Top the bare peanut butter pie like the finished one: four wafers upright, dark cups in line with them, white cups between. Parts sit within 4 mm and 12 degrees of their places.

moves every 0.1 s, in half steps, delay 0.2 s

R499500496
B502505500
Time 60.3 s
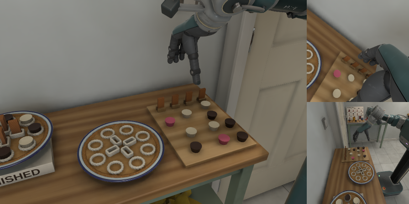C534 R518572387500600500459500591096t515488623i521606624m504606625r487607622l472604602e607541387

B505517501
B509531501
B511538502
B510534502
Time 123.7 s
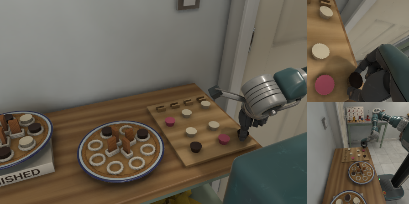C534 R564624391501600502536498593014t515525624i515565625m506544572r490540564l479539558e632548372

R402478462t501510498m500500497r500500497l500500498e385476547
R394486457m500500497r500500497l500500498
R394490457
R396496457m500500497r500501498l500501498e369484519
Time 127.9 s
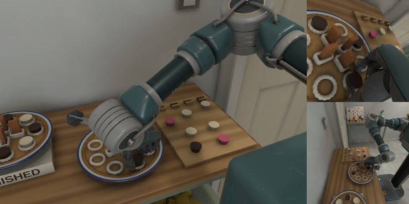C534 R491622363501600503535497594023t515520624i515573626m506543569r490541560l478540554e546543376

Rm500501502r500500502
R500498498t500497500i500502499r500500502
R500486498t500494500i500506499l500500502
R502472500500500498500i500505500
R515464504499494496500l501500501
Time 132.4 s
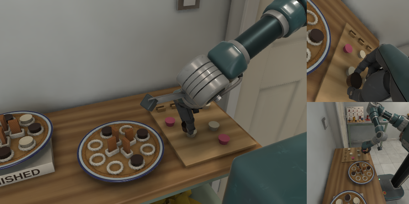C534 R520606378519598508475497597015t515525624i516565625m507544567r490540560l479540554e587525381

R396482473500488500500
R394494471500488500500
R394498471500488500500m500501498r500501498l500501499
R394500473500488502500
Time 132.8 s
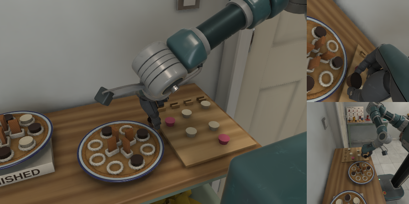C534 R501600373519598510467497594015t515525624i515564625m507544564r490541558l479541552e570522378

R396504473500488502500
R406524476502488502500r499501499e425538479
R421546478502488502500e437574494
R450564486500490502500e461598511
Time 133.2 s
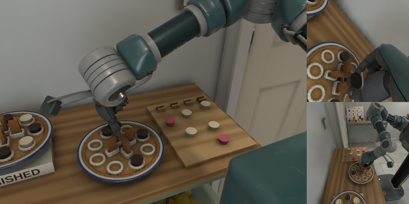C534 R475601367518598511458498591015t515525624i515564625m507545562r490542556l478542551e551525373

R477572493500492500500e484600518
R494558497500494500500e496582515
R499540496500494502500e503564512
R502518498
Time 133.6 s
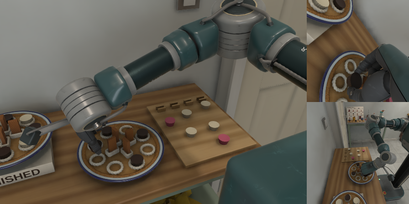C534 R465614365518598512452498587015t515525624i515564625m507545562r490543556l478542551e541543373

hold
hold
hold
hold
R502500500
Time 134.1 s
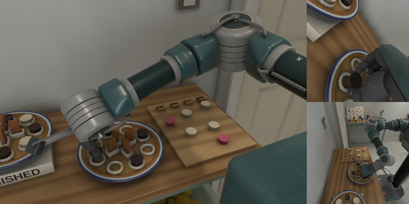C534 R465618365517598513450497587015t515525624i515564625m507545562r490543556l478542551e541551375

hold
hold
R502500498
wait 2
R500506500e498516500
R500514500e500526502
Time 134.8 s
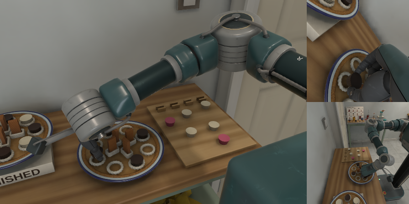C534 R465618365517598513450497587015t515525624i515564625m507545562r490543556l478542551e542551375

R500516500e500530502
R500514500e498528500
R500510498e498524500
R502508498
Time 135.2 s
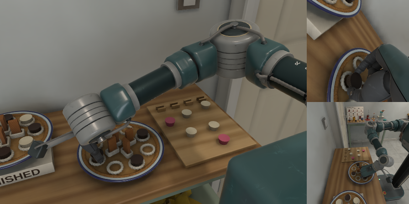C534 R465621365517598513450497587015t515525624i515564625m507545562r490543556l478542551e542556375

Re500514500
hold
hold
R500502498t501506499i501494499
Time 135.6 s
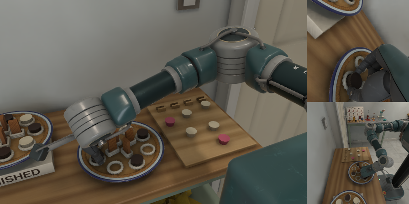C534 R465622365517598513450497587015t515525624i515564625m507545562r490543556l478542551e542559376

Rt500501500i500500501e502522500
Rt500499500i500501500
Rt500498500i500501499
Rt500498500i500502499
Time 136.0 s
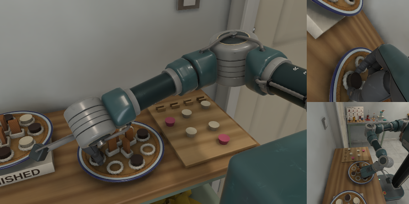C534 R465622365517598513450497587017t515524624i515566626m507545562r490543556l478542551e543561376

Rt500498500i500503500
Rt500495500i500508500m500499504r500500503l501498502
Rt500497500i500509500m500498507r500499503l500499503
Rt500499500i500506500m500498507r500498507l501498505
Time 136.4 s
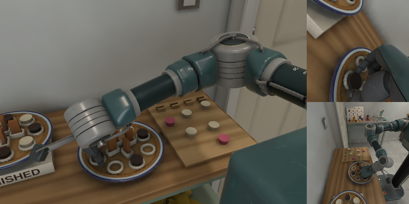C534 R465622366517598513450497587019t515522624i515567625m507545562r490543556l478542551e543562376

Ri500501500m500500506r500500504l500499504
Rm500500505r500500503
Rr500500502l500500502
Ri500499500r500500502
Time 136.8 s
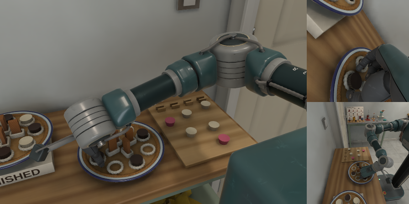C534 R465622366517598513450497587025t514519624i515575625m507543571r490541562l478540556e543562376

Rr500500502l501500502
Rr500500502
R500488498t501495500i500505500e500502500
R500468498r500499501l500499501e502496502
R510448503500504500500r500499501e511488507
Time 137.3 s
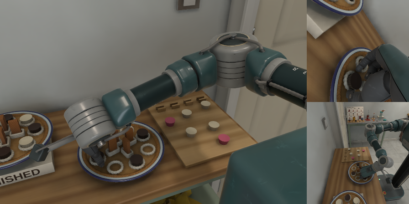C534 R465622366517598513450497587024t514519624i515574625m507543574r490541565l479540559e543562376

R528434511499508504500t500498500
R551442522499510506500i500501500
R577462535499512506500
R594480543497514506500
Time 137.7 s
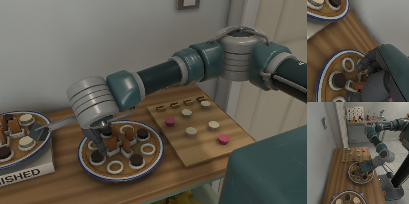C534 R468612367516598512452497588031t515515624i515579625m507543574r490540566l478539560e546559377

R601490546497514506500
R601498546497514506500e612508526
R599500546497514506500e613510518
R599504546497514506500e616508510
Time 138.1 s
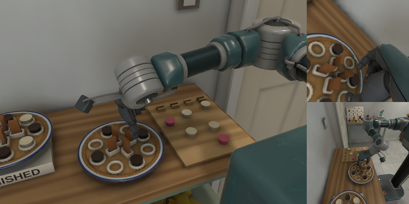C534 R489606377511599509463496593032t515514624i515579625m507543574r490540566l478539560e565556385

R597506546497512506500e621512501
R596514544497512506500e618514491
R594524543499514506500
R583538536499514506500
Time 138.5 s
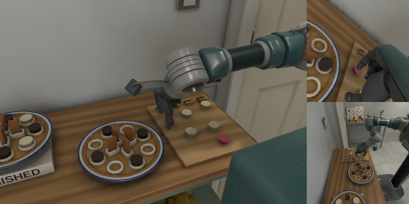C534 R511608388505600505472496596032t515514624i515579625m507543574r490540566l478539560e591558387

R562548528499510506500
R538550517499508504500
R517542508498506502500
R504526501
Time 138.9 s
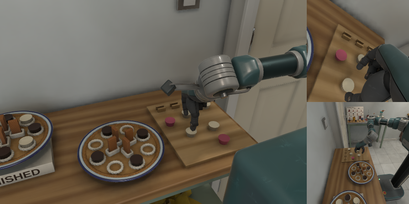C534 R526615395501600504480497598032t515514624i515579625m507543574r490540566l478539560e612562383

R500510498500502500500
hold
hold
hold
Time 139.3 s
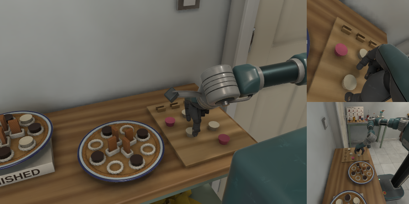C534 R528621396500600503484497599032t515514624i515579625m507543574r490540566l478539560e615565382

hold
hold
R498498496
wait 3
R498510498t500505500i500495500
R500520500500500502500
R500524500t500505500i500495500
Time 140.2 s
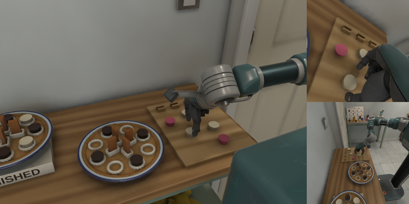C534 R528621396500600503483497599032t515514624i515579625m507543574r490540566l478539560e614565382

R502522498t500504500i500495500
R500514498t500504500
R500508498t500504500i500496500
Rt500504500i500496500
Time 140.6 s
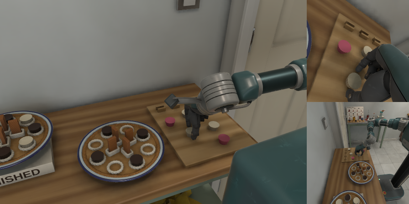C534 R528626396499600503483497599022t515520624i515572625m507543574r490540566l478539560e615568381

Rt500504500i500496500
Rt500505500i500496500
Rt500505500i500495500
R498496498t500501500i500498500
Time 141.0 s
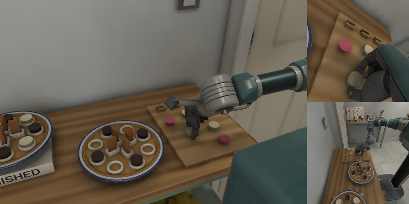C534 R528627396499600503484497599016t515525625i515568625m507543574r490540566l478539560e615568381

R498486496t500505498i501494498m500500499r500500499l501501499
R495474495502502500500t500510497i501490497m500500497r500500497l501500497
R482460486502506500500t500512497i501490497l501500497
R465450476500512500500m500500497r500500497l501500497
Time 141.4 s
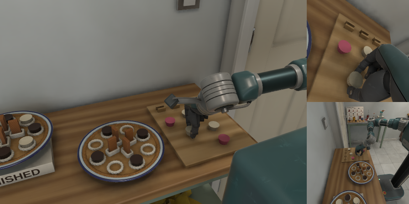C534 R528625396499600503484497599014t515526624i515566625m507543573r490540566l479539559e615568381

R442458459500516498500t501511498i502490498m500500497r500500497l501501497
R423474447500516498500m500500497e392492524
R414488440500518500500m500500497r500500497l500500498e375476518
R416496442500518500500i501489497m500500497l500500498e374458508
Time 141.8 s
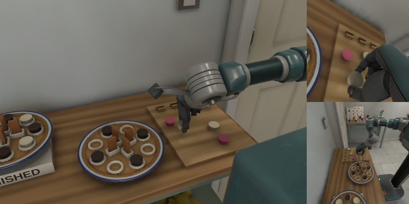C534 R519617390500600503493497600013t515527624i515566625m507543569r490540561l479540555e604565385

R427500447500516500500m500500497r500501497l500500498e385450498
R438504455500512500500
R458508469500510500500m500501498r500501498l500501498
R473510481500506500500
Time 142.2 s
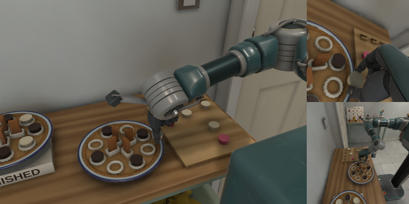C534 R503616380500600503504497600013t515527624i515566625m507543566r490540559l479540553e577558387

R487506490
Rm500501499r500501499l500501499
hold
hold
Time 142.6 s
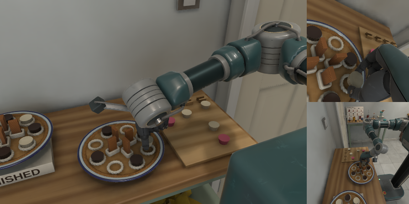C534 R497618375500600503509497600013t515527624i515566625m507544564r490541557l478541551e567558385

Rr499502499
R500500498500502500500
hold
hold
R499506496
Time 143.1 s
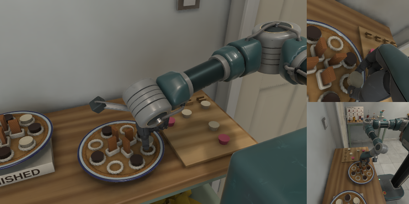C534 R497618375500600503510497599013t515527624i515566625m507545563r490543556l478542550e567559385

R499514494
R499516496502498500500
R500514498
R499512496
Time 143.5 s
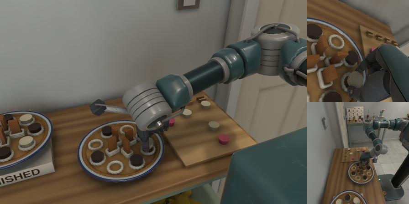C534 R497620375500600503510497599013t515527624i515566625m507545563r490543555l478542550e567559385

R499508496
hold
hold
Rt501508498i501492498
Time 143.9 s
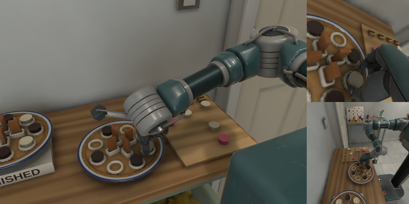C534 R497622375500600504509496600013t515527624i515566625m507545563r490543555l478542550e567561385

Rt500503499i500497499
R498502498t500499500i500501500
Rt500499500i500501500
Rt500498500i500501500
Rt500497500i500502500
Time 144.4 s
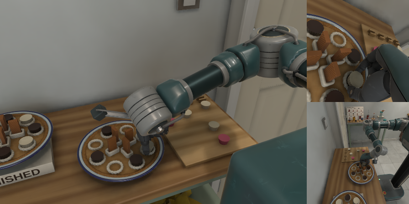C534 R497622375500600503509497600015t515526624i515567625m507545563r490543555l478542550e567561385

Rt500494500i500505500m500499502r500499501l500499501
Rt500494500m500499505r500499502l501497503
Rm500498507r500498506l500499504e490442499
Rt500499500m499499507r500499504l501499503e490442499
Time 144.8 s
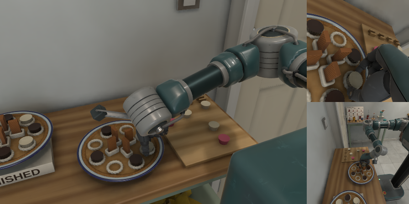C534 R497622375500600503509497600019t515523624i515570625m507545563r490543556l478541551e567561385

Rm499500506r500499507l501500506
hold
Rr500499503
Rr500500502
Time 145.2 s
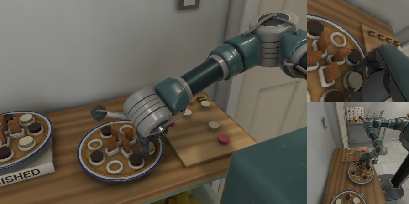C534 R497622375500600504509496600024t515520624i515574625m506543572r490541562l479539556e565553385

R500498498m500500501l500500501
Rr500500501
hold
R500492498t500494500i500505500
R500480498
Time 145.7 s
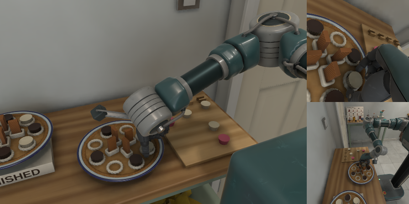C534 R497622375500600503509497600024t515520624i515574625m506543574r490541566l479539560e565554385

R508468503
R524464511i500502500
R547468524
R570476540
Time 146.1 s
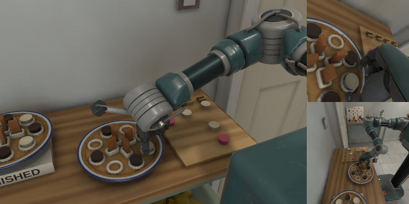C534 R498618375500600504509496600031t515515624i515578625m506543574r490540566l479539560e566551385

R585486548
R589492549
R587496548
R585498548
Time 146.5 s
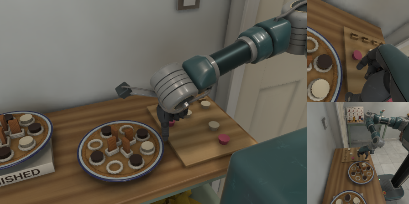C534 R512613383500600504509496600032t515514624i515579625m506543574r490540566l479539560e584547387

R585506548498502498500
R585510548
R578518543
R565526534
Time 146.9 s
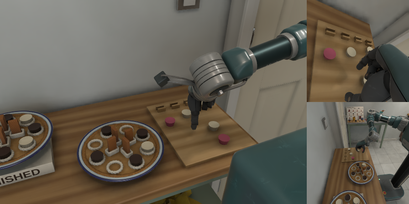C534 R531613394500600503509497600032t515514624i515579625m506543574r490540566l479539560e607547384

R543532523
R522530511
R508522503
hold
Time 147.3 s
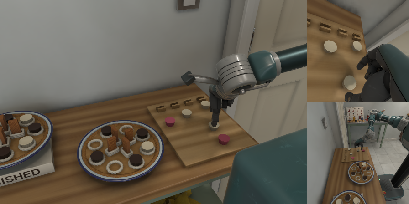C534 R545619403500600502510498599032t515514624i515579625m506543574r490540566l479539560e623550378

hold
hold
hold
hold
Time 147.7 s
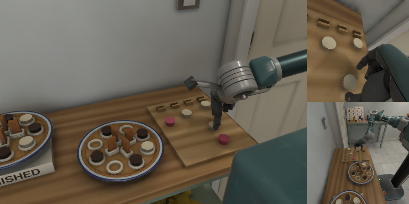C534 R546621403500600503510497599032t515514624i515579625m506543574r490540566l479539560e624551378

R498498498
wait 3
R500510498t500506500i500495500
R502520498502498500500
R502522498i500495500
R500520498t500504500i500495500
R498514498t500503500i500495500
